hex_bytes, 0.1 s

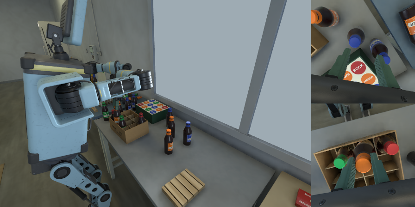R -304 462 949, -14 98 -11, -61 0 80, 29. L -270 448 1276, -9 100 2, 21 -1 98, 47. Base. Camera 1444, -1 42 91, 100 3 0

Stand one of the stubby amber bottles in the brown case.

7E07FC8A3800800800FF880080080080080080092D800800800
